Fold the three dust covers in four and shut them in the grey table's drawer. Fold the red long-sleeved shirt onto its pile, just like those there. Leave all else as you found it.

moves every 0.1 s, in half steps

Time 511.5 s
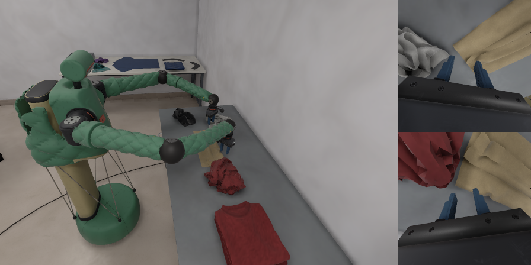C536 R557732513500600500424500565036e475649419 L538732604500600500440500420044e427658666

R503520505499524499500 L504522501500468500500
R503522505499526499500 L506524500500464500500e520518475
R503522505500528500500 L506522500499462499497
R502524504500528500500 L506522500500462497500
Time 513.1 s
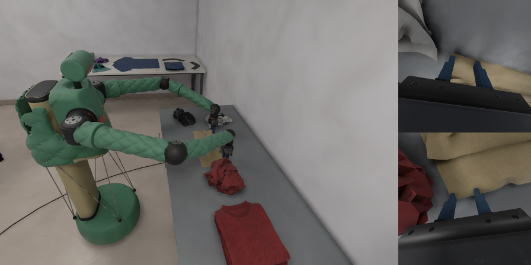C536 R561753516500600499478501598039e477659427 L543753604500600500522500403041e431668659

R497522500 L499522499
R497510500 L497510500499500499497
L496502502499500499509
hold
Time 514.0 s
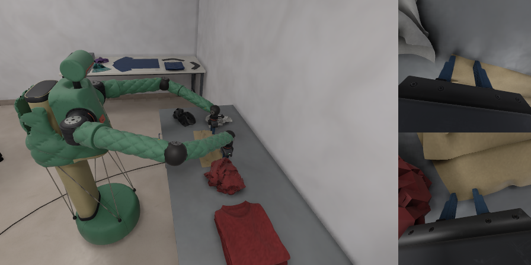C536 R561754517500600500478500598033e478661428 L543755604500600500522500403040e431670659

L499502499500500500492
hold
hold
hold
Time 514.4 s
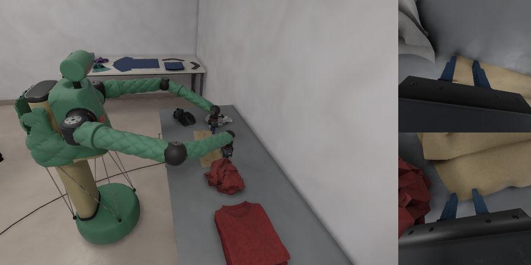C536 R561754517500600500478500598033e478661428 L543755604500600500522500403035e431670659

hold
hold
R497506500500498500490 L499502501500500500490
L499502501500500500490
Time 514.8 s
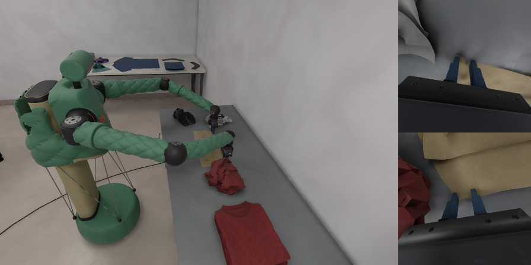C536 R561754517500600500478500598028e478661428 L543755604500600500522500403023e431670659

hold
hold
R497506497500500500492 L496502502500500500493
hold
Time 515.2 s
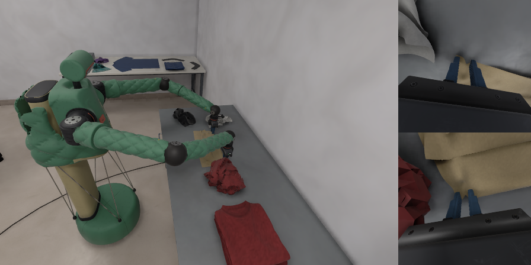C536 R561754517500600500478500597016e478661427 L543755604500600500522500403023e431670659

hold
hold
hold
hold
R496506499499500499492 L497502500500500500492
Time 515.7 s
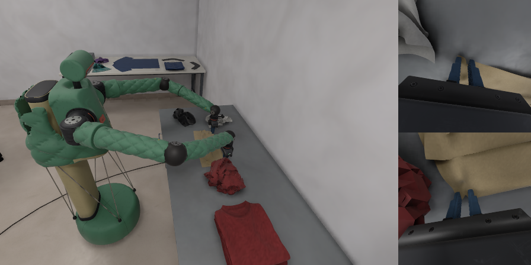C536 R561754517500600500478500597016e478661427 L543755604500600500522500403008e431670659

hold
hold
hold
R499506499499500501495 L497502500500500500495
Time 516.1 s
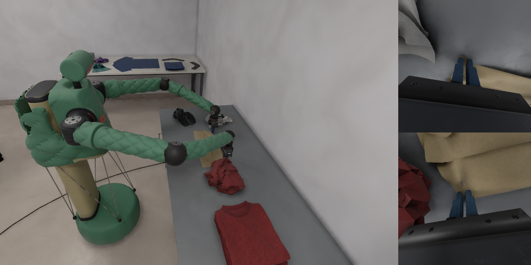C536 R561754517501600500478500598002e478661427 L543755604500600500522500403000e431670659

hold
hold
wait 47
R497502497 L497498500
R497496497 L497492500
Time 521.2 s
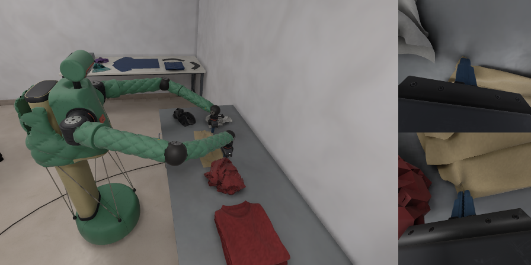C536 R561754517500600500478500598002e478661428 L543755604500600500522500403000e431670659

R499484499 L497480500
R497470500 L497468500
R497462500e504494514 L497462500
R496468499e502494518 L496468499
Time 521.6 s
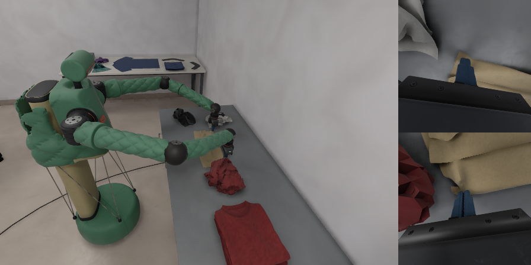C536 R561749516500600500478500598002e477659426 L543749604500600500522500403000e431668660

R496480499 L497478500
R497490500
hold
hold
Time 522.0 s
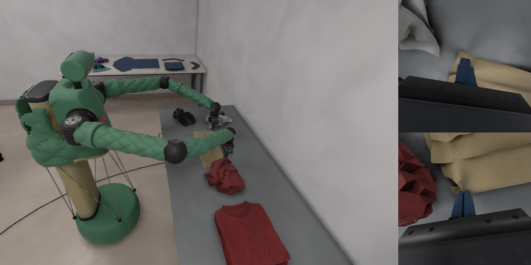C536 R561748516500600499478501598002e477657426 L543748604500600500522500403000e431667660

hold
hold
R493480502501500499500 L493484505500508500508
R489460506 L489474506500516500516
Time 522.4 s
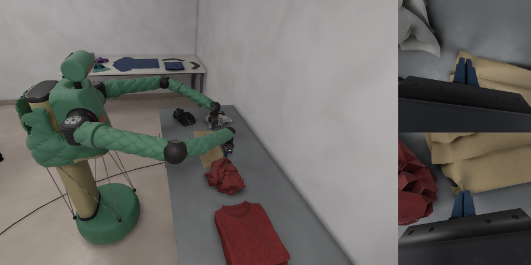C536 R561746517501600500478500598002e477656426 L542746604500600500519500402014e430666660

R482434511501500496500 L482458511500526500500
R477420514501500496500e499468504 L477450514500534500511
R475410516500500494500 L477444517500538500500
R475410516501500496500 L478444515500538500511
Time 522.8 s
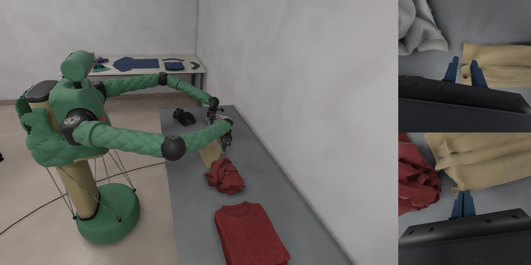C536 R556730520504600500478501597002e476648423 L538737607500600500495500400036e427662665

R477412514501500496500 L478446518500536500500
R478414513501500496500e499470507 L478446515500536500511e493480505
R475412516501500496500e498466509 L480444514500538500500
R475408516501500496500e498464511 L478442515500538500510
